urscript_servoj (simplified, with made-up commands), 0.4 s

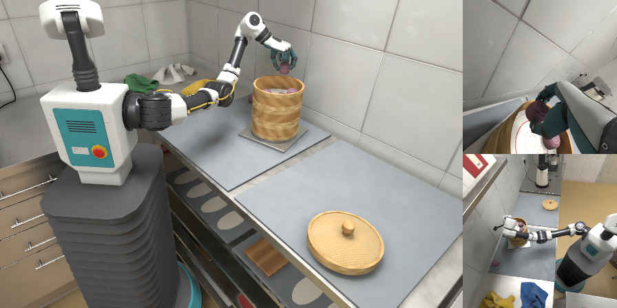R joints 73 29 60 -41 -109 50, 473 -607 302, -3 -23 -97, -15 -96 23, 39, tips 15 20 124, 24 73 125, 6 74 125, -10 41 59, -21 40 54. Torso joints 378. Base. Camera -822 -482 759, 81 6 -58, 8 -100 1
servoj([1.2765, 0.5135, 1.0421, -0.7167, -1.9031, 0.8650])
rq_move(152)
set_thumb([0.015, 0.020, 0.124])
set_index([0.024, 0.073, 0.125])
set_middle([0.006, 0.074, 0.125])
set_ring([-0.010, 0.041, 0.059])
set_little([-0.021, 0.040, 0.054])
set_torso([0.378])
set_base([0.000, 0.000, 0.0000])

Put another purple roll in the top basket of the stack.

servoj([1.2032, 0.5367, 1.1118, -0.6851, -1.9407, 0.8812])
rq_move(192)
set_thumb([0.015, 0.025, 0.123])
set_index([0.024, 0.071, 0.125])
set_middle([0.006, 0.071, 0.125])
